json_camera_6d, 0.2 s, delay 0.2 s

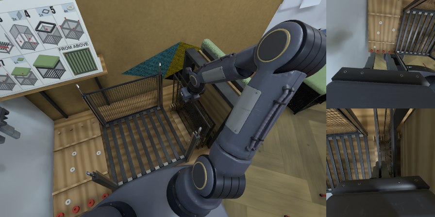R 128 -48 794, -9 34 94, 92 -32 21, 4. L -470 86 452, 0 57 82, 92 -31 22, 30. Base. Camera 881, 0 -58 -82
{"right": {"position": [0.128, -0.048, 0.794], "rotation": [-0.372, -0.883, 0.287, 0.924, -0.322, 0.205], "gripper": 0.004}, "left": {"position": [-0.470, 0.086, 0.452], "rotation": [-0.382, -0.757, 0.530, 0.924, -0.312, 0.220], "gripper": 0.030}, "base": [0.000, 0.000, 0.000]}

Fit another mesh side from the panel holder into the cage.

{"right": {"position": [0.128, -0.070, 0.763], "rotation": [-0.371, -0.884, 0.286, 0.924, -0.321, 0.207], "gripper": 0.000}, "left": {"position": [-0.470, 0.086, 0.452], "rotation": [-0.382, -0.757, 0.530, 0.924, -0.312, 0.221], "gripper": 0.030}, "base": [0.000, 0.000, 0.000]}
